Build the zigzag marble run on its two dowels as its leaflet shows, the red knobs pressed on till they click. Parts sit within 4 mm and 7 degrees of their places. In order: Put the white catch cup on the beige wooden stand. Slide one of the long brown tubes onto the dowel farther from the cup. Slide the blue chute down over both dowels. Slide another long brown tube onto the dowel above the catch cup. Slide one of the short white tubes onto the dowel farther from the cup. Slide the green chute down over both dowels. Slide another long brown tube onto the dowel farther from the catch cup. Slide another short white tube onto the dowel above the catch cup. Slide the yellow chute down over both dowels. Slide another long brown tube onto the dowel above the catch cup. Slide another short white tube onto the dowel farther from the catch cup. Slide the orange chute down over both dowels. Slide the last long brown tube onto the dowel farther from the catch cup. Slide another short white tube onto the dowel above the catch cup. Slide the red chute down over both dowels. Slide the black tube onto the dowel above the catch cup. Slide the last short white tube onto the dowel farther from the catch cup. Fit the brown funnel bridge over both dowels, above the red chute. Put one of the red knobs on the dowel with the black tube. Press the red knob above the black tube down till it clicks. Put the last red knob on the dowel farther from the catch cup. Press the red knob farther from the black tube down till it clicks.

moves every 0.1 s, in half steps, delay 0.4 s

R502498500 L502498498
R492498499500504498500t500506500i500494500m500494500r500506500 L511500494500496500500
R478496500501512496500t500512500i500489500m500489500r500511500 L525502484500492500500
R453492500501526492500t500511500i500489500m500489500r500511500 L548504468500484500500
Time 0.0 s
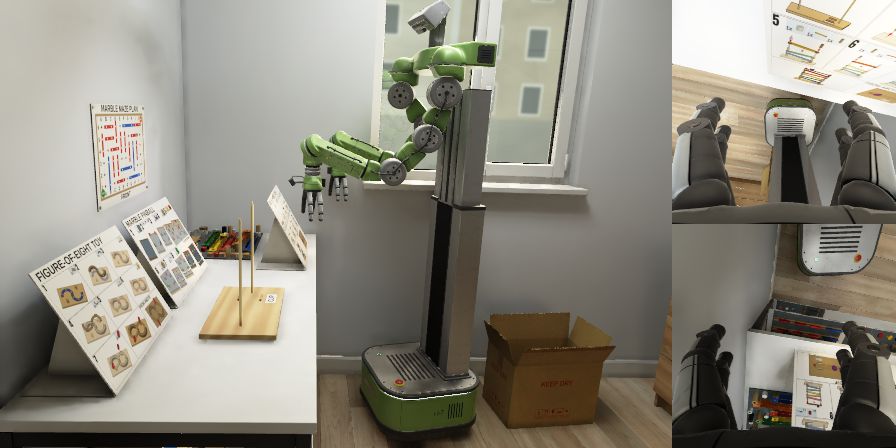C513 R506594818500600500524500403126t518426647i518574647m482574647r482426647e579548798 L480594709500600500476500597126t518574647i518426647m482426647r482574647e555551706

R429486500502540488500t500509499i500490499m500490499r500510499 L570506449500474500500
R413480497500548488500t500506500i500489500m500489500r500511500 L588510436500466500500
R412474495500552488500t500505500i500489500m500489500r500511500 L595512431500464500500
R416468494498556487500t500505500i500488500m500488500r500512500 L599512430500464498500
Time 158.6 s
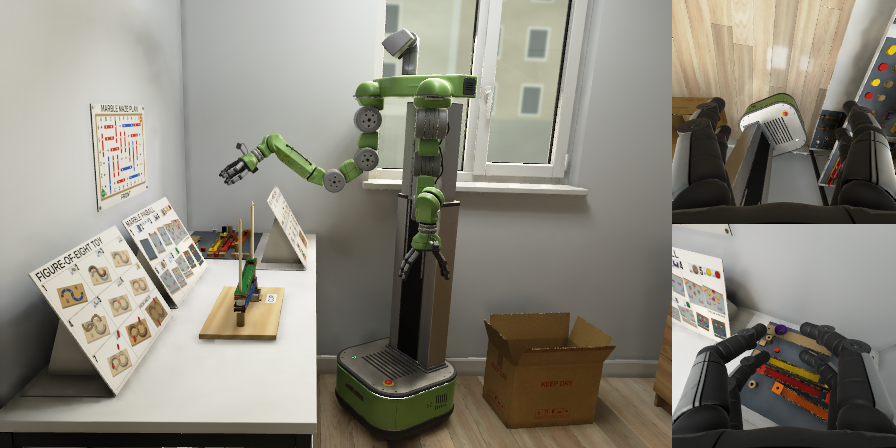C513 R388570765426558465457500590036t518474647i518526646m482526646r482474647e502572792 L578630645500600500401500487126t518574647i518426647m482426647r482574647e589587719

R500508513501502497500
R500520534501504497500
R500536564502508495500
R499552584504510492500
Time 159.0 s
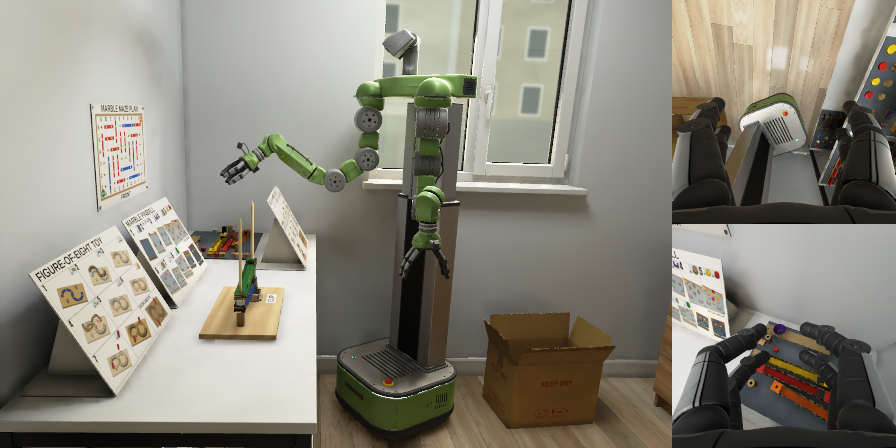C513 R389570766426557465457500590036t518474647i518526646m482526646r482474647e502572792 L578629646500600500401500487126t518574647i518426647m482426647r482574647e589587720

R499564594505512490500
R500570598503514490500
R501576596502516495500
R497580591503516497500
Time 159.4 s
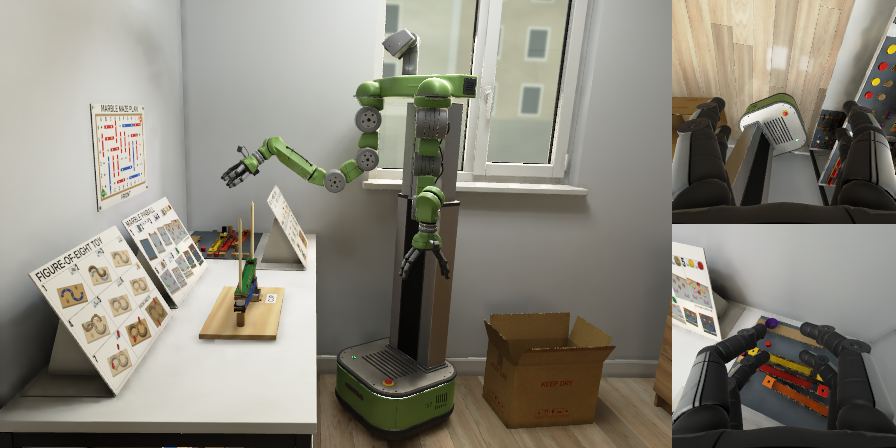C513 R388576775427560469461500592036t518474647i518526646m482526646r482474647e502573794 L578629646500600500401500487126t518574647i518426647m482426647r482574647e589587720

R491586586503518501500
R484586583500518506500
R477586577500520511500
R474580567499520513500
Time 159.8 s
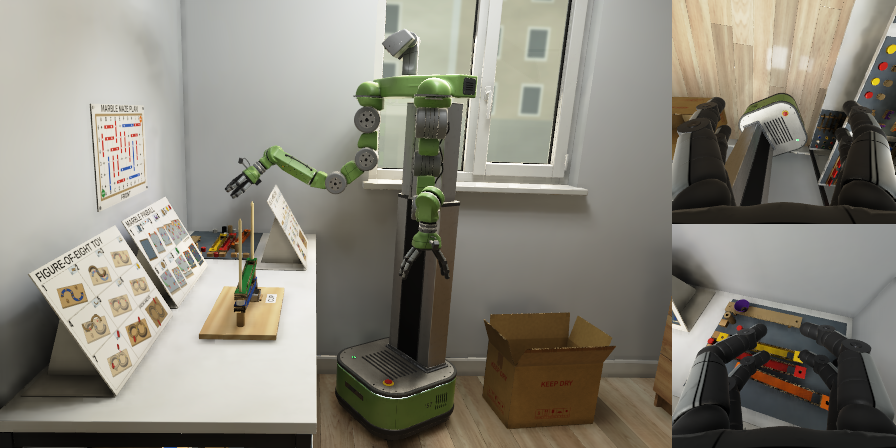C513 R387592796427565477470501595036t518474647i518526646m482526646r482474647e505575799 L578629646500600500401500487126t518574647i518426647m482426647r482574647e589587720

R478558549500516511500
R485534529501510508500
R492514514500506506500
R500506506
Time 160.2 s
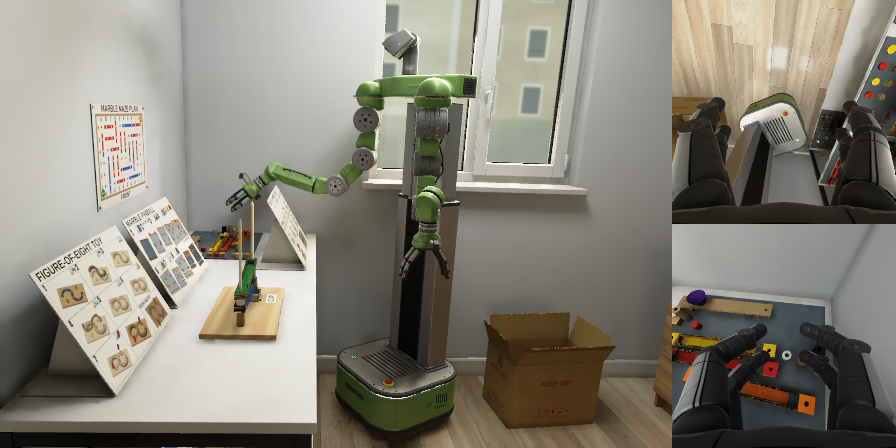C513 R383610813423562486483500598036t518474647i518526646m482526646r482474647e506579802 L578629646500600500401500487126t518574647i518426647m482426647r482574647e589587720

hold
R502498499
hold
hold
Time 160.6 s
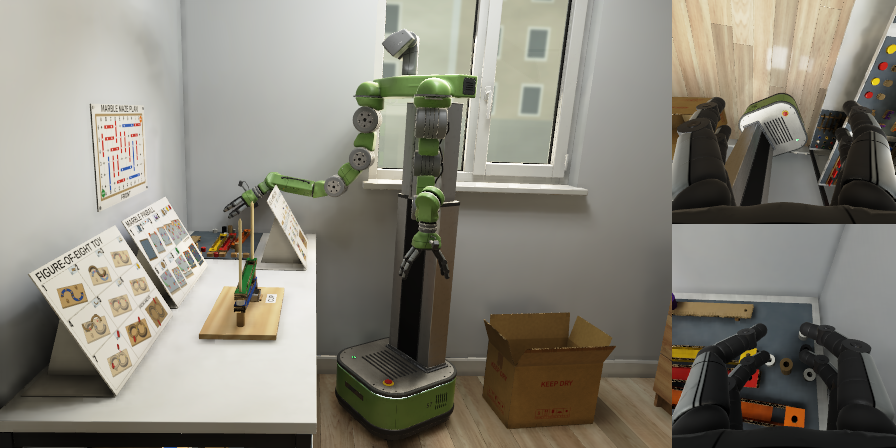C513 R380617819419558491489500599036t518474647i518526646m482526646r482474647e505580803 L578629646500600500401500487126t518574647i518426647m482426647r482574647e589587720

R503506501
R503516501
R503530501
R503538501
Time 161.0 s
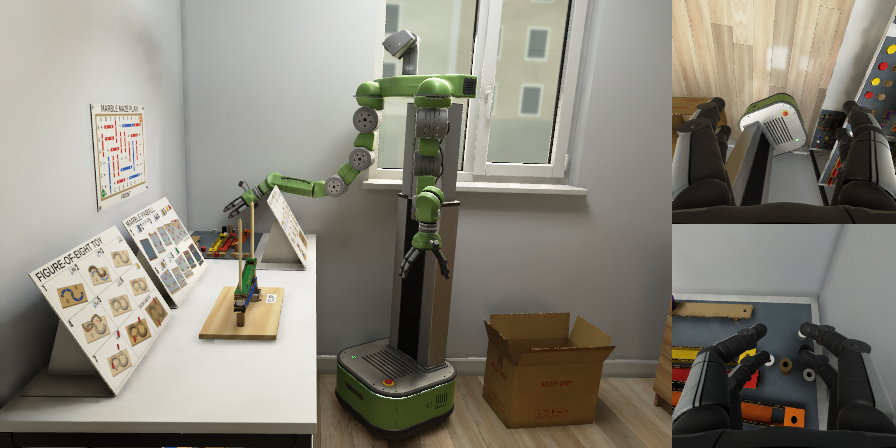C513 R380617819419557491489500599036t518474647i518526646m482526646r482474647e505580803 L578629646500600500401500487126t518574647i518426647m482426647r482574647e589587720

R503544501500502500500
R503542501
R503534501
R503524501
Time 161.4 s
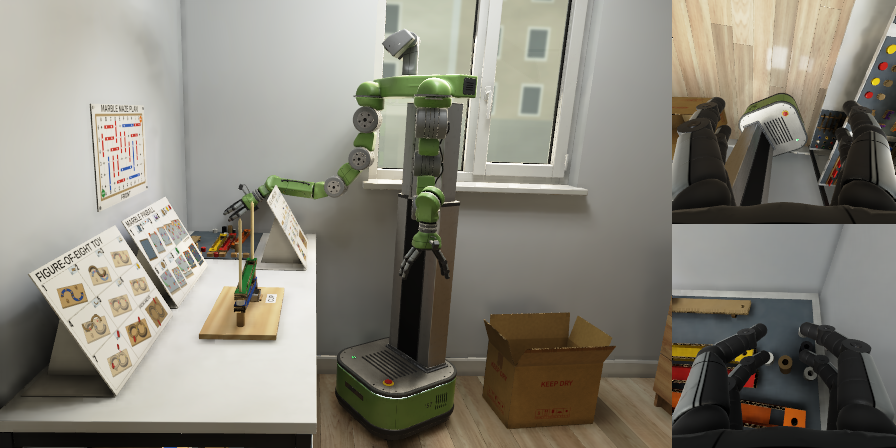C513 R380622819419558491489500599036t518474647i518526646m482526646r482474647e505580803 L578629646500600500401500487126t518574647i518426647m482426647r482574647e589587720

R504516500
R502508499
hold
hold
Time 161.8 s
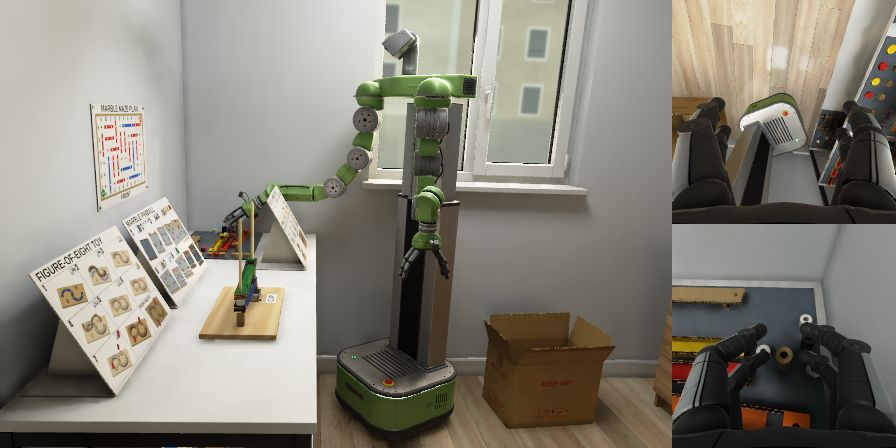C513 R380631819419558492490500599036t518474647i518526646m482526646r482474647e504581804 L578629646500600500401500487126t518574647i518426647m482426647r482574647e589587720

hold
hold
hold
R503496501
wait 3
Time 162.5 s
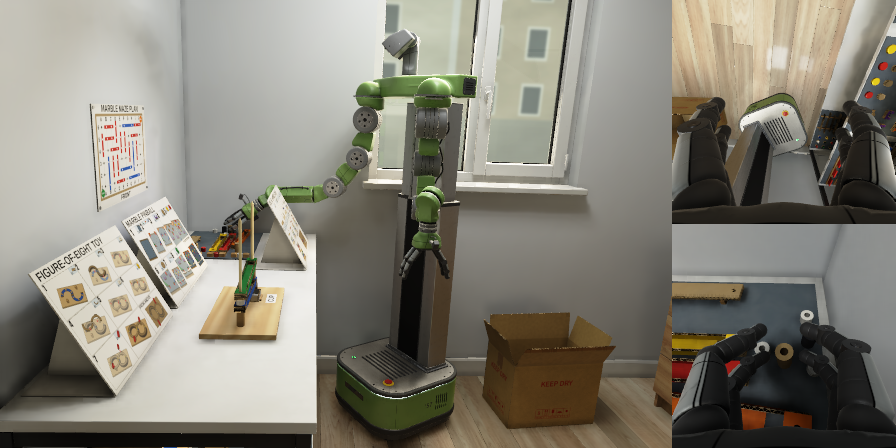C513 R380633819419558492490500599036t518474647i518526646m482526646r482474647e503581804 L578629646500600500401500487126t518574647i518426647m482426647r482574647e589587720

Rm500491501r500510501
hold
Rm500490500r500511500
Rm500491499r500508499
Rm500490499r500508499
Rm500487498r500510498
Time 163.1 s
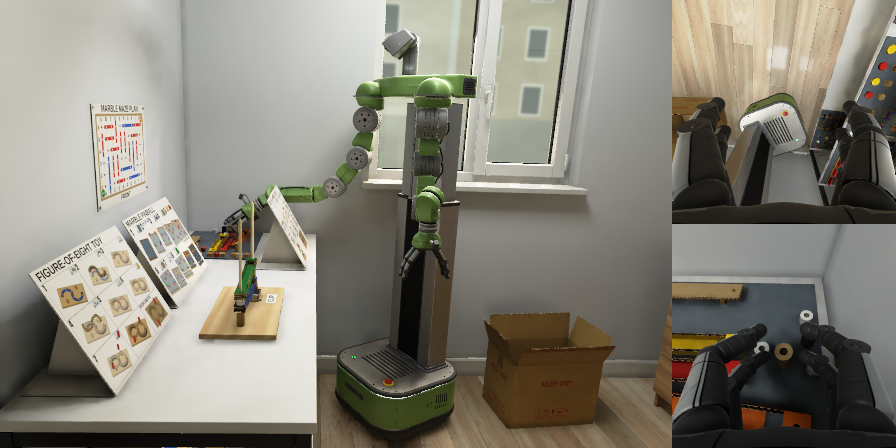C513 R380632819419558492490500599036t518474647i518526646m482525647r482476647e503581804 L578629646500600500401500487126t518574647i518426647m482426647r482574647e589587720

Rm500487497
hold
Rr500511496
hold
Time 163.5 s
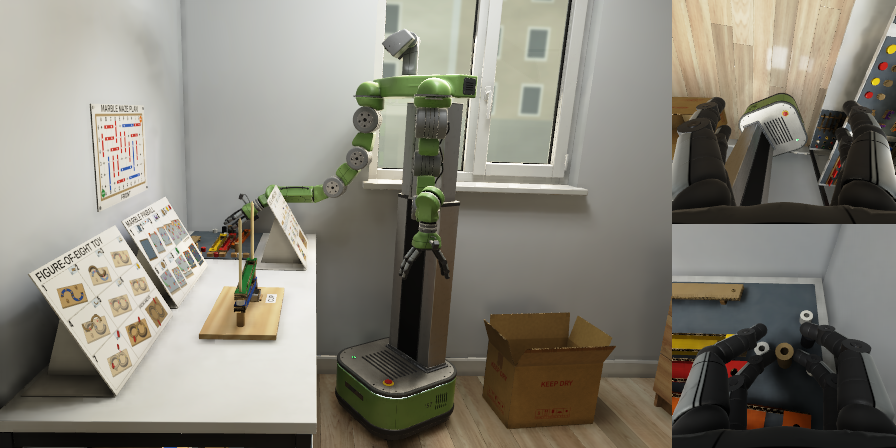C513 R380632820419558492490500599036t518474647i518526646m482517648r482483648e503581804 L578629646500600500401500487126t518574647i518426647m482426647r482574647e589587720

hold
R503488501
R502476499
R503452497501498502500
R505434490501494502500
R505416473500486500500
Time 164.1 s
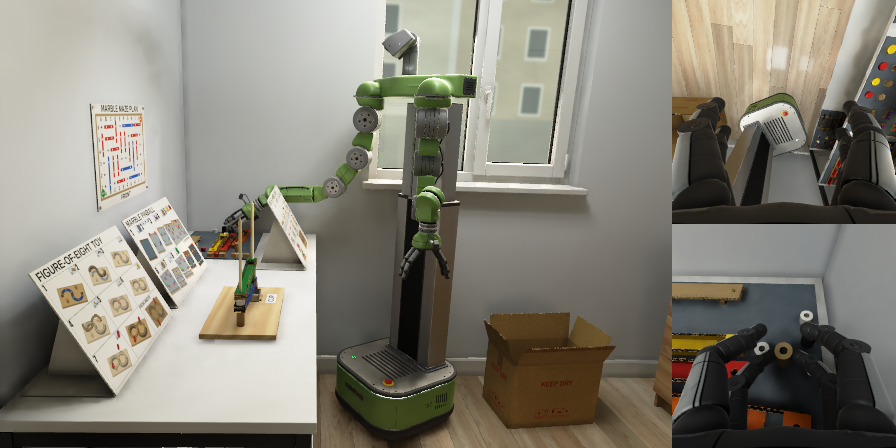C513 R380632819419558492490500599036t518474647i518526646m482516649r482483649e503581804 L578629646500600500401500487126t518574647i518426647m482426647r482574647e589587720

R507406455500478500500
R508400440500474500500
R509400426500472500500
R507402416498472501500
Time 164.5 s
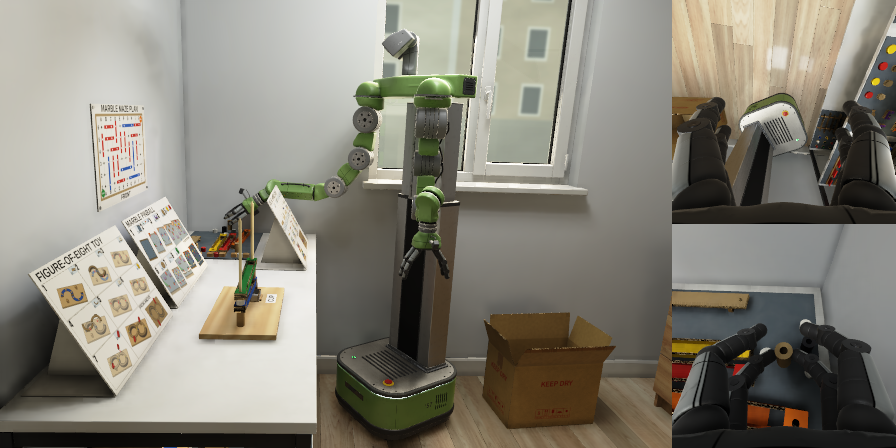C513 R380624819418557491488500599036t518474647i518526646m482516649r482483649e505580803 L578629646500600500401500487126t518574647i518426647m482426647r482574647e589587720

R506404412498474501500
R504412407499476498500e475484486
R502416401499480498500e474484482
R500422396500484500500e474482476
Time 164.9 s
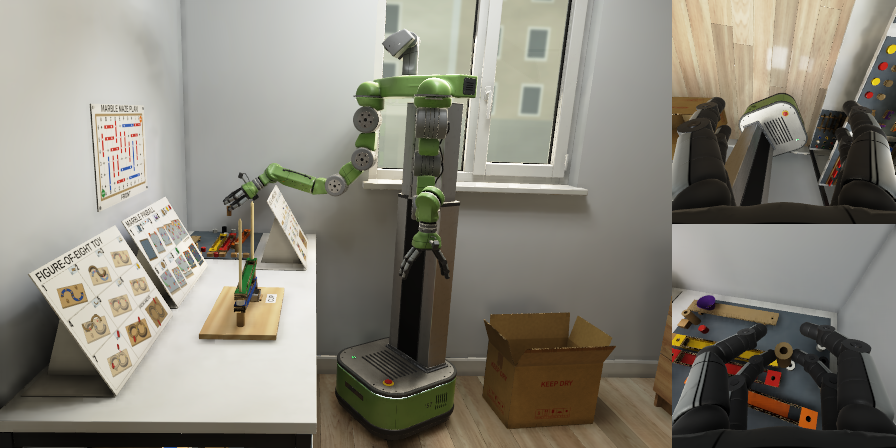C513 R382604806421557477472499596036t518474647i518526646m482516649r482483649e505578802 L578629646500600500401500487126t518574647i518426647m482426647r482574647e589587720

R500428391498488501500e472480472
R499434387498490501500
R496440386
R496442386
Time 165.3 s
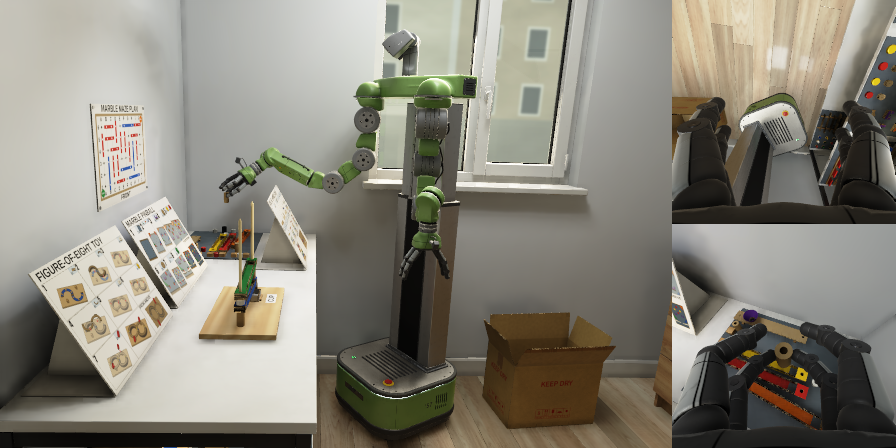C513 R382586787426558465457499590036t518474647i518526646m482516649r482483649e501575799 L578629646500600500401500487126t518574647i518426647m482426647r482574647e589587720

R497446384
R497446384500500500500
R497450384
R499448383
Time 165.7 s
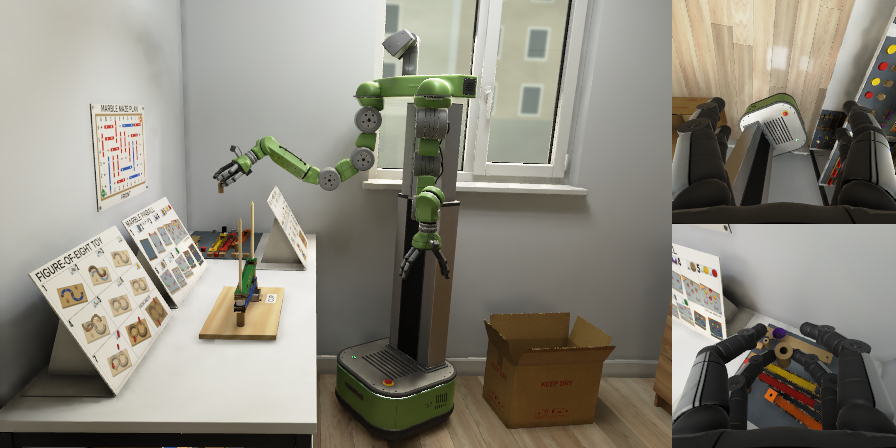C513 R381572763428557460451500587036t518474647i518526646m482516649r482483649e495570792 L578629646500600500401500487126t518574647i518426647m482426647r482574647e589587720

R502448384500502500500
R504448390
R505452398
R505464426498498501500
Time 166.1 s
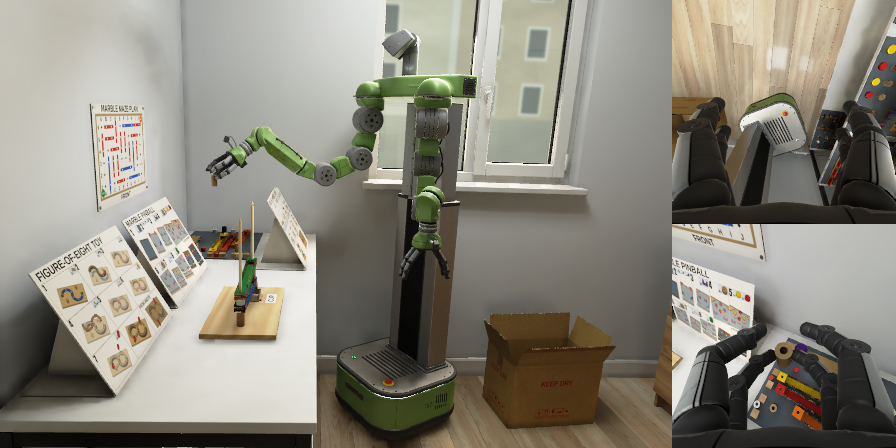C513 R380561738428557460451500587036t518474647i518526646m482516649r482483649e489564781 L578629646500600500401500487126t518574647i518426647m482426647r482574647e589587720

R504476454
R503488480
R504492492
hold
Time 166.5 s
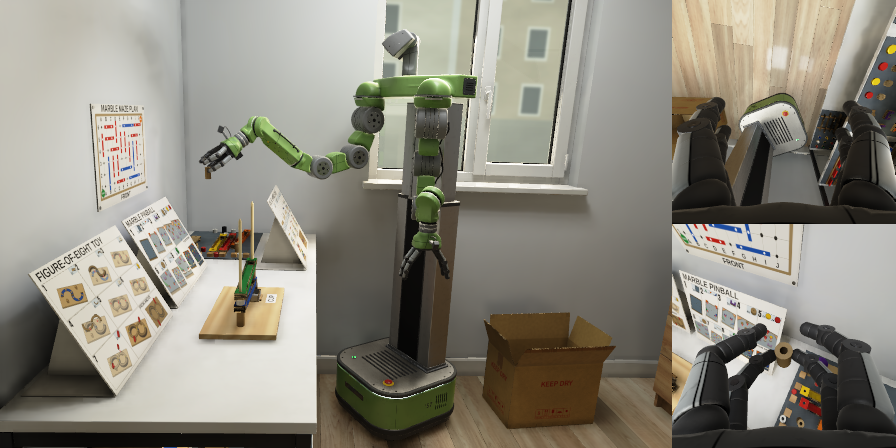C513 R380551715428558461452500588036t518474647i518526646m482516649r482483649e484555769 L578629646500600500401500487126t518574647i518426647m482426647r482574647e589587720

hold
hold
hold
hold
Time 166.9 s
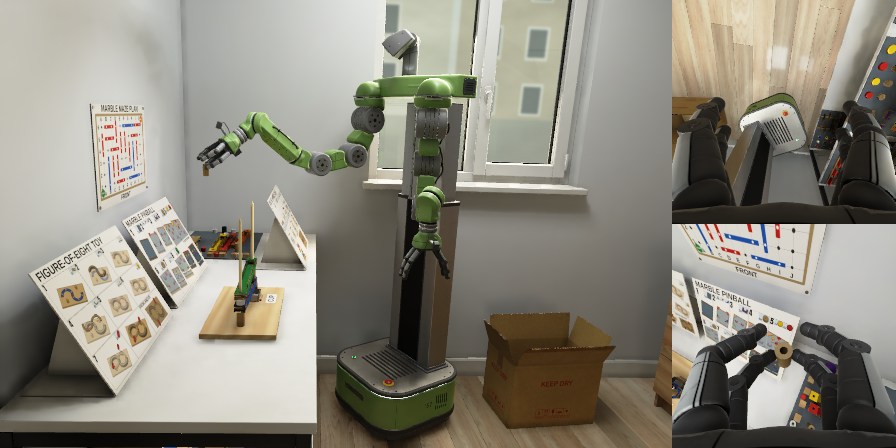C513 R381548708428557460452500587036t518474647i518526646m482516649r482483649e483552765 L578629646500600500401500487126t518574647i518426647m482426647r482574647e589587720

R501500504
hold
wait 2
B501500504
B505501516
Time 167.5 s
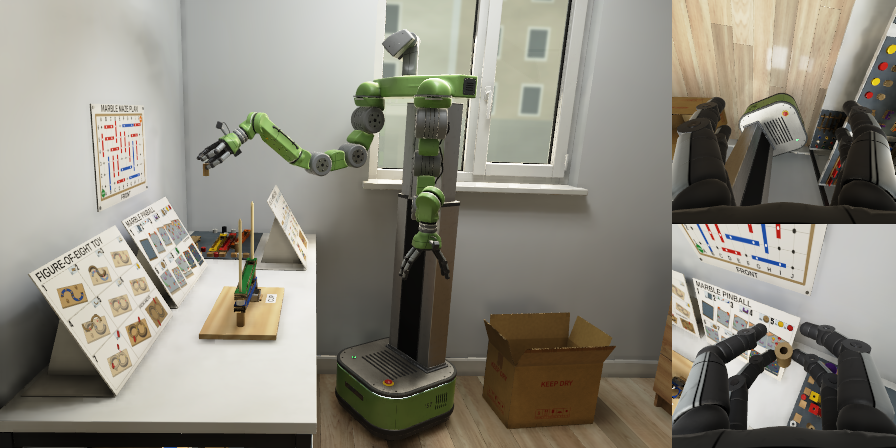C513 R381548708428557460451500587036t518474647i518526646m482516649r482483649e483552765 L578629646500600500401500487126t518574647i518426647m482426647r482574647e589587720

B511503533
B516505549
B520507561
B522508567
B522508567
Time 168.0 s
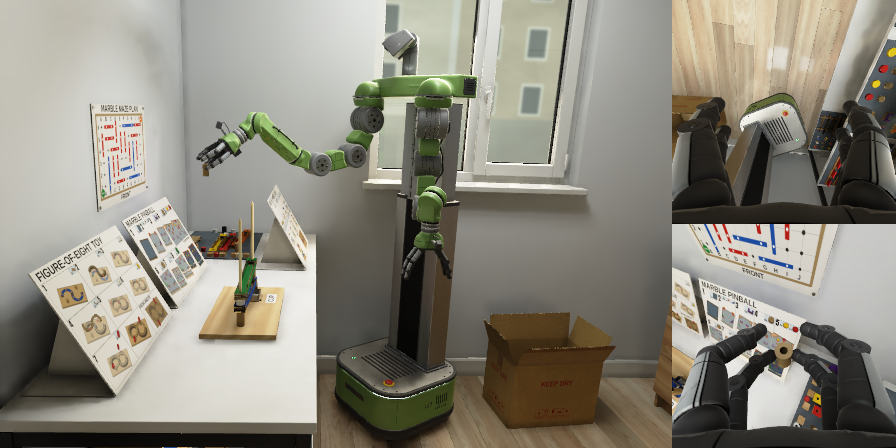C513 R382547702430557458449500586036t518474647i518526646m482516649r482483649e483552763 L581629646500600500401500484126t518574647i518426647m482426647r482574647e589587719

B520507562
B517505552
B512504538
B506502521
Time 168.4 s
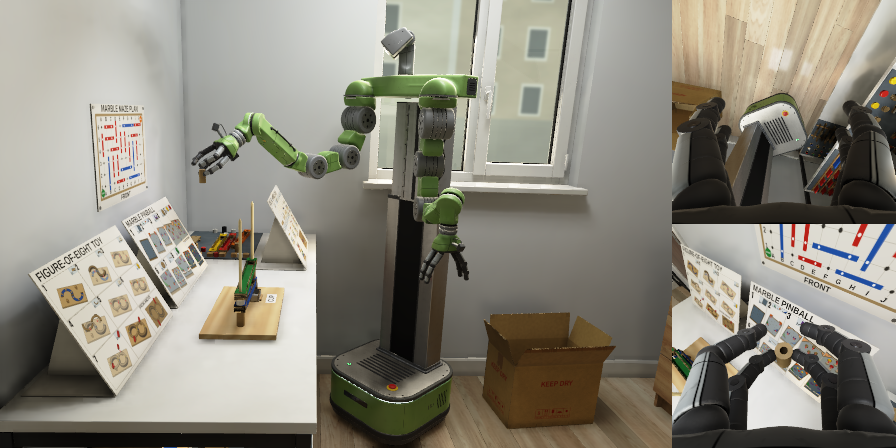C513 R390548659438558446434500575036t518474647i518526646m482516649r482483649e479552740 L596630640500600500406500466126t518574647i518426647m482426647r482574647e591587715

B503500511
B503497517
B506496534
B508494551
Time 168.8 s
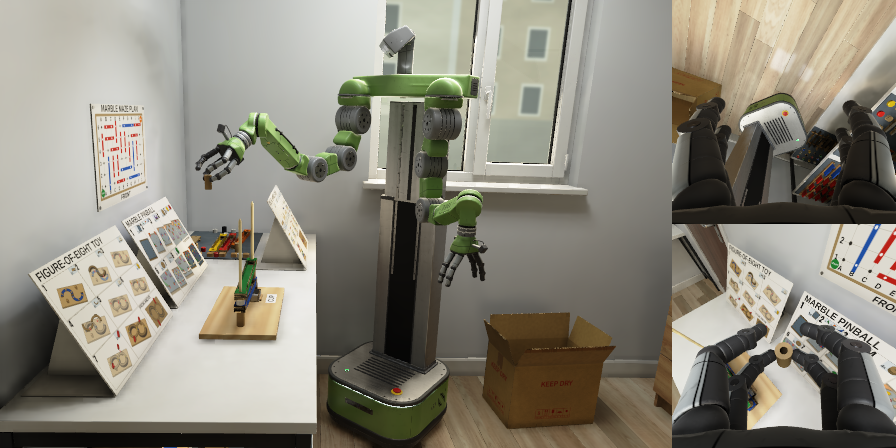C513 R402548629446557438425500566036t518474647i518526646m482516649r482483649e479552719 L609630638500600500411500454126t518574647i518426647m482426647r482574647e593587712

R498502496 B511493561
B512492567
B512492567
B510492562
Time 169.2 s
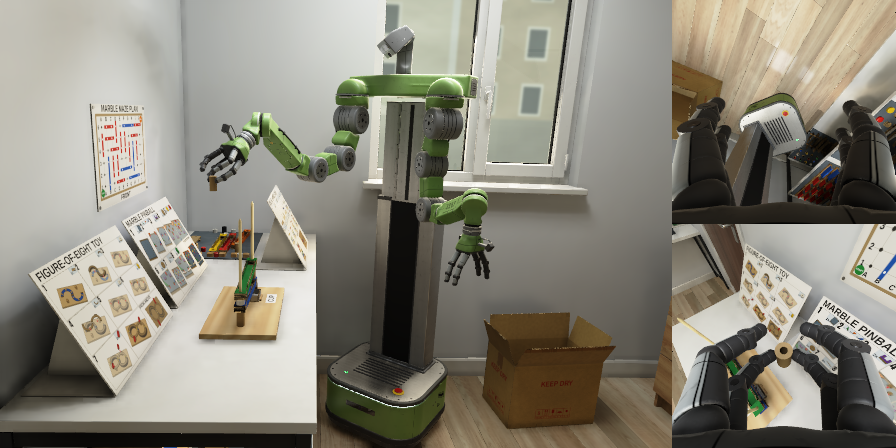C513 R409547618451557434420500560036t518474647i518526646m482516649r482483649e479552713 L615629642500600500415500447126t518574647i518426647m482426647r482574647e594587712

B508494551
B506496536
B503498519
hold
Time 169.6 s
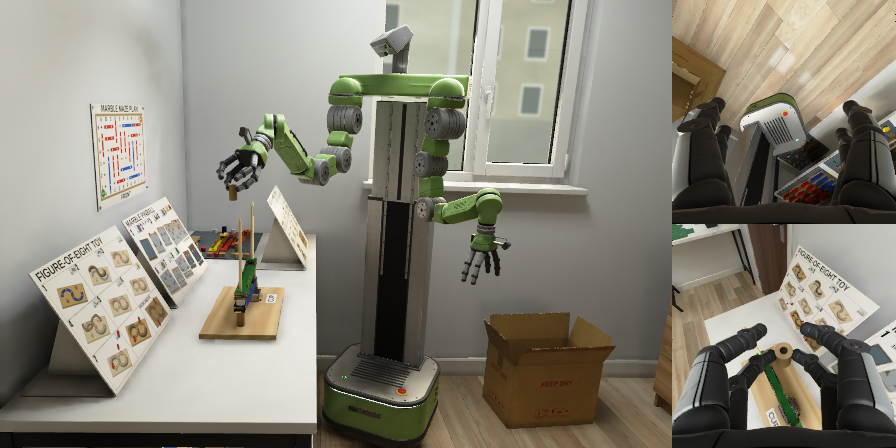C513 R431548586464558426410500544036t518474647i518526646m482516649r482483649e482552695 L629630649500600500427500432126t518574647i518426647m482426647r482574647e595587716

hold
hold
hold
hold
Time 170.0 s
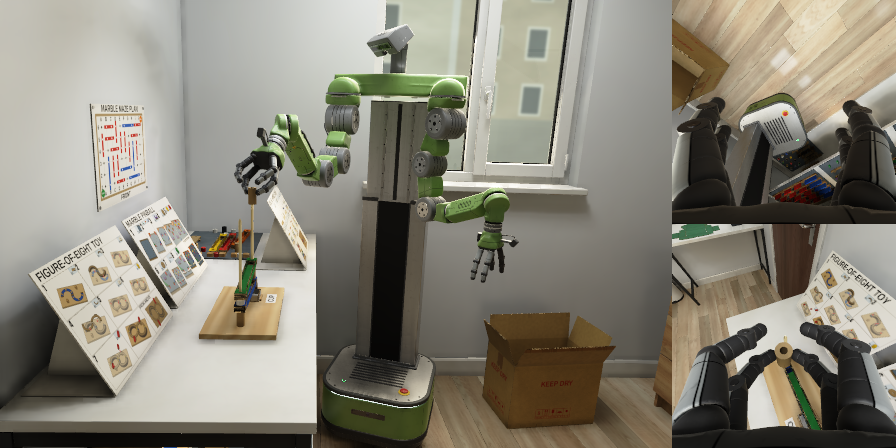C513 R444548574471557423406500535036t518474647i518526646m482516649r482483649e486552684 L635629655500600500433500426126t518574647i518426647m482426647r482574647e595587718

R498502495
R493504485
R487506472
R482510462
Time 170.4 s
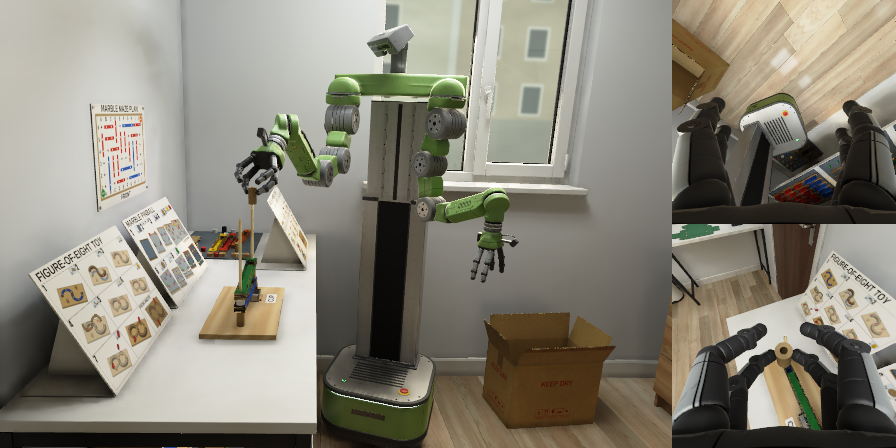C513 R444548575471557423406500535036t518474647i518526646m482516649r482483649e486552684 L635629655500600500433500426126t518574647i518426647m482426647r482574647e596587718

R480514455
R482514457
R486508467
R492504482
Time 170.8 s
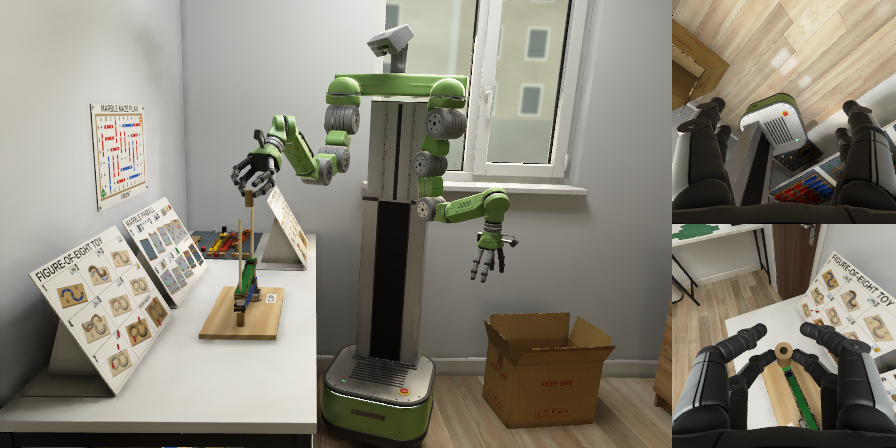C513 R442549570471557423406500535036t518474647i518526646m482516649r482483649e485550682 L635629655500600500433500426126t518574647i518426647m482426647r482574647e596587718

R496500492
hold
R499498502
hold
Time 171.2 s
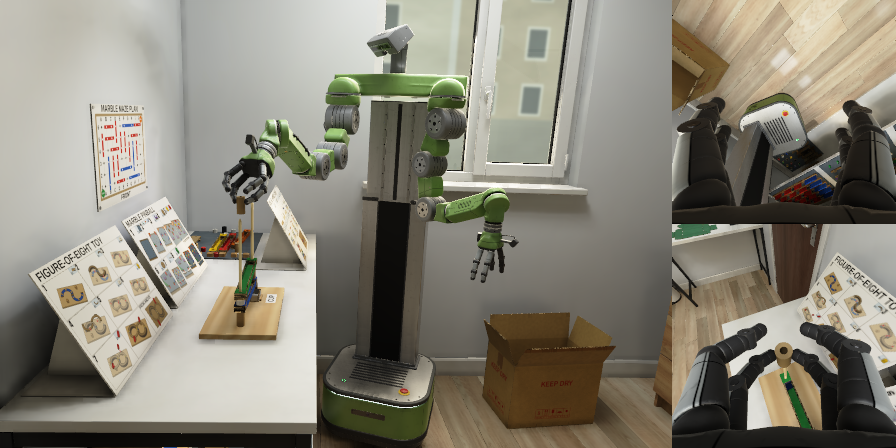C513 R439552561471558424406500535036t518474647i518526646m482516649r482483649e482545677 L635629655500600500433500426126t518574647i518426647m482426647r482574647e596587718

hold
hold
R501500503
R501502504500502500500
R502506505
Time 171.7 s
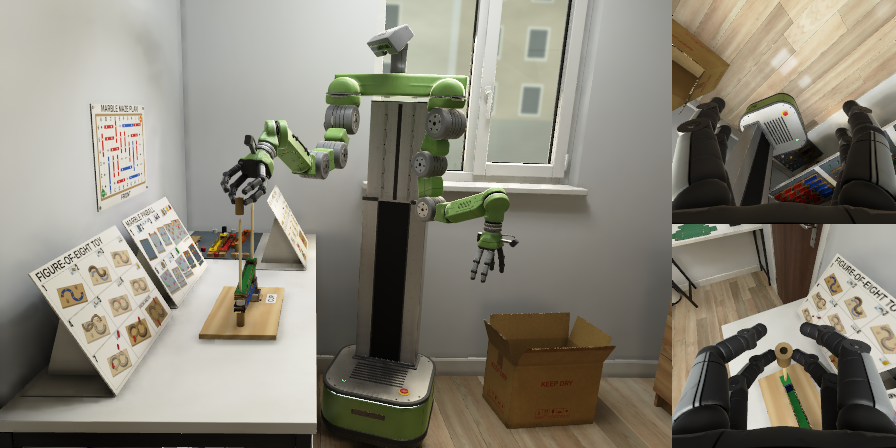C513 R438552560471557423406500535036t518474647i518526646m482516649r482483649e482544676 L635629655500600500433500426126t518574647i518426647m482426647r482574647e595587718

R502506505
R501508504
R501506503
R501508503
R501508503
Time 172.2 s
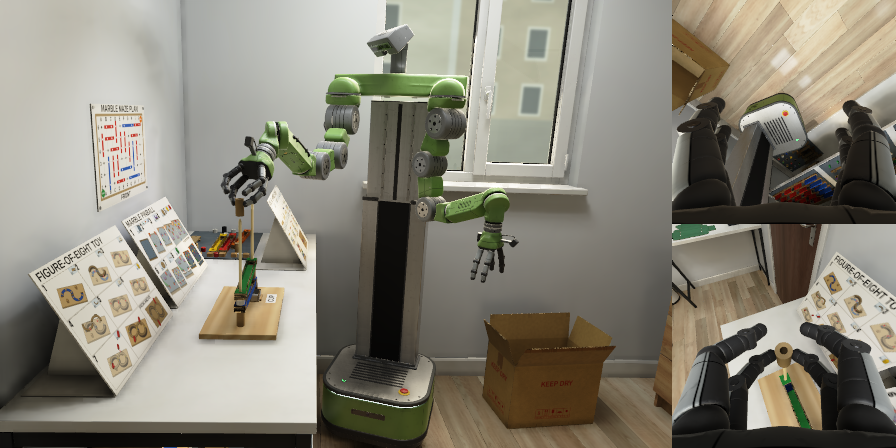C513 R438553561471557424407500536036t518474647i518526646m482516649r482483649e482544676 L635629655500600500433500426126t518574647i518426647m482426647r482574647e596587718

R501508503
R501508503
R501508503
R499506504
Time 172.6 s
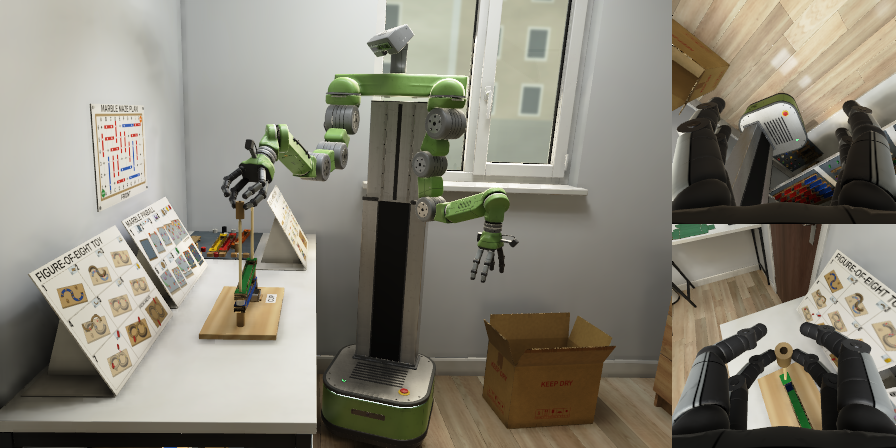C513 R438555561471557424407500536036t518474647i518526646m482516649r482483649e483545677 L635629655500600500433500426126t518574647i518426647m482426647r482574647e596587718

R499504504
hold
hold
hold
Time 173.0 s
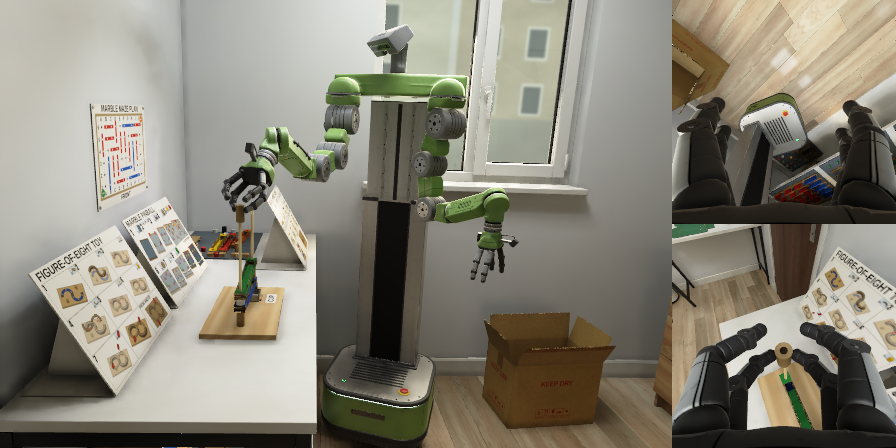C513 R438557561471557424407500536036t518474647i518526646m482516649r482483649e483546677 L635629655500600500433500426126t518574647i518426647m482426647r482574647e596587718

hold
R501498503
R502498501
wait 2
R501498503
hold
R501500503
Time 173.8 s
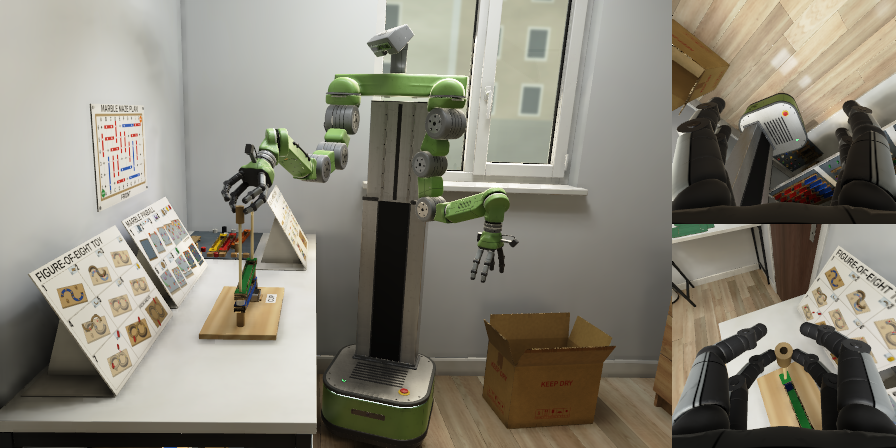C513 R438558561471557424407500536036t518474647i518526646m482516649r482483649e483547677 L635629655500600500433500426126t518574647i518426647m482426647r482574647e596587718

R501510504
R501526504
R501550503
R499570502
R501584503
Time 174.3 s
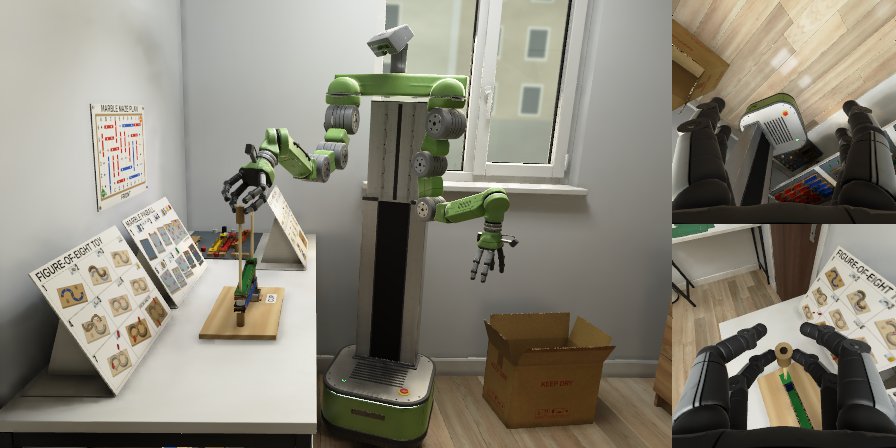C513 R438558561470557424407500536036t518474647i518526646m482516649r482483649e483547677 L635629655500600500433500426126t518574647i518426647m482426647r482574647e596587718

R501588504
R501590504
R501588503
R501586503
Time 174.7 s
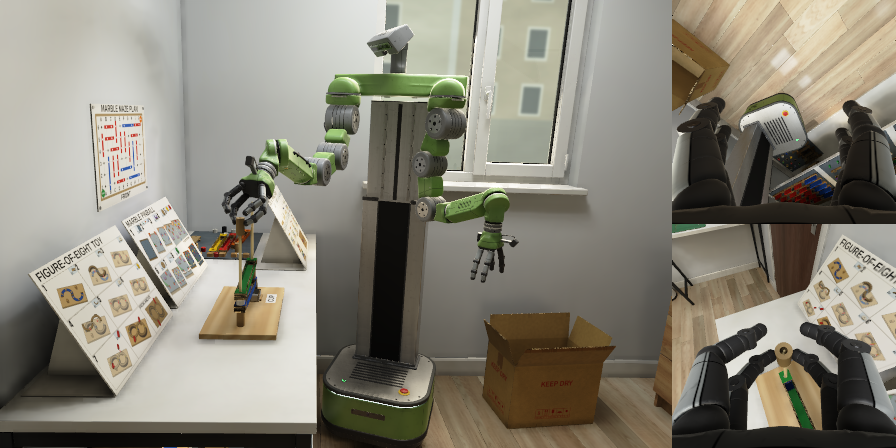C513 R439568561471558424407500536036t518474647i518526646m482516649r482483649e483551679 L635629655500600500433500426126t518574647i518426647m482426647r482574647e596587718

R501582503
R501568504500500500500
R501552504
R501530503
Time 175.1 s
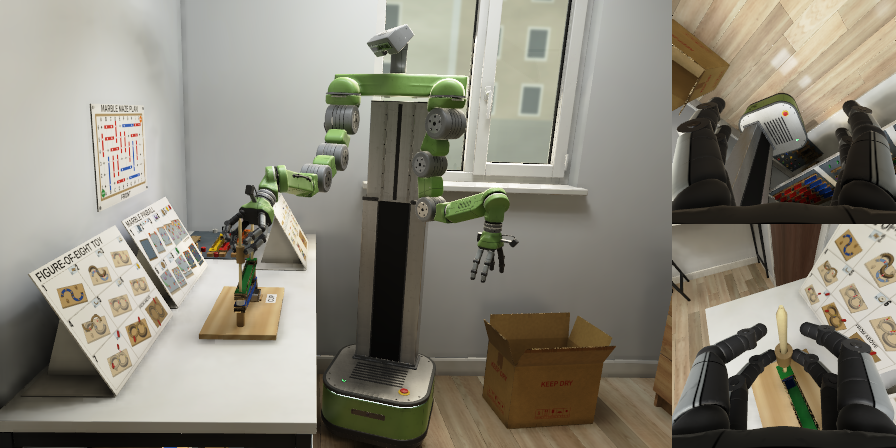C513 R438587561471558424407500536036t518474647i518526646m482516649r482483649e484556681 L635629655500600500433500426126t518574647i518426647m482426647r482574647e596587718

R501514503
hold
hold
hold
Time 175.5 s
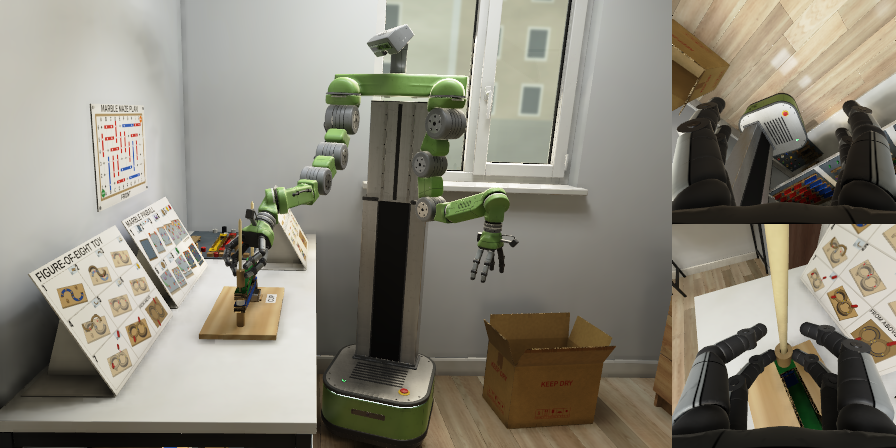C513 R438602561471558424407500536036t518474647i518526646m482516649r482483649e484558681 L635629655500600500433500426126t518574647i518426647m482426647r482574647e596587718

Rm500511500r500489500
Rm500510499
Rr500489500
Rm500507499r500494499
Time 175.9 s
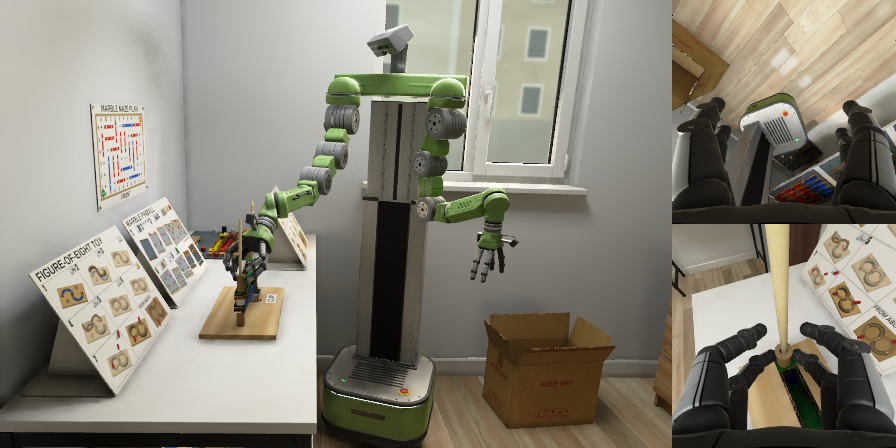C513 R439604561471558424407500536036t518474647i518526646m482516649r482483649e484558681 L635629655500600500433500426126t518574647i518426647m482426647r482574647e596587718

Rm500503499r500500499
Rm500501499r500502499
Rr500502499
hold
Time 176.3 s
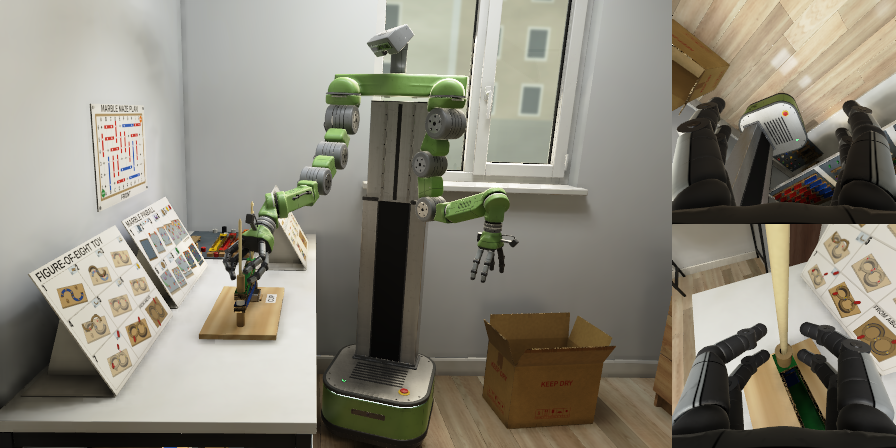C513 R439604561471558424407500536036t518474647i518526646m482525648r482473649e484558681 L635629655500600500433500426126t518574647i518426647m482426647r482574647e596587718

hold
R501496509
R505494517
R511490534502500501500
R513482545
R502478552508500496500
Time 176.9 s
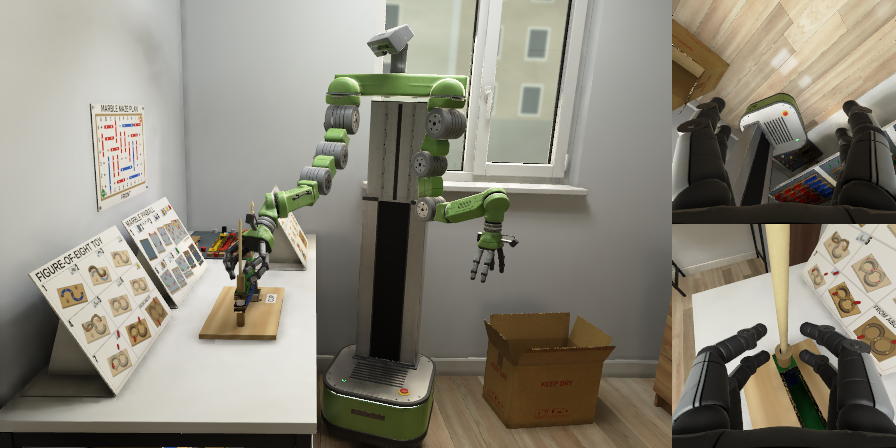C513 R439604561471558424407500536036t518474647i518526646m482526647r482474647e484558681 L635629655500600500433500426126t518574647i518426647m482426647r482574647e596587718

R484476550515502495500
R461476543523504489500
R444482537530504488500
R433480537535506485500
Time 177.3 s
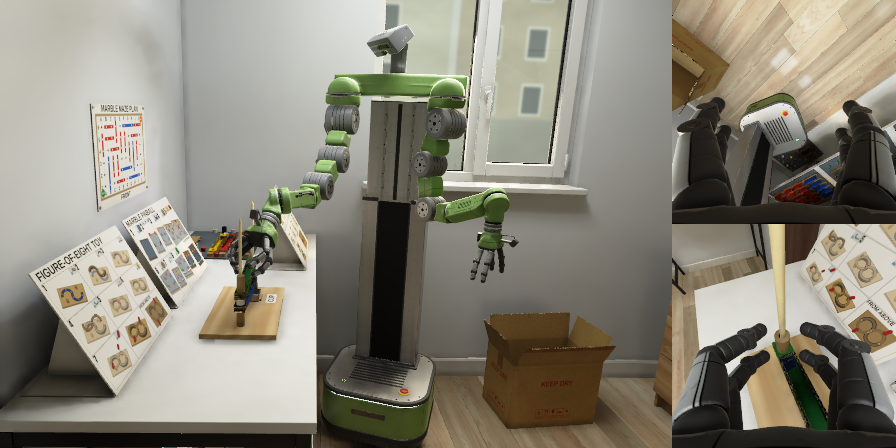C513 R441602568471559425407499536036t518474647i518526646m482526647r482474647e486564687 L635629655500600500433500426126t518574647i518426647m482426647r482574647e596587718

R432482541535508485500
R432480546533510484500e447430464
R434482553534510483500e446428466
R436480560533512484500
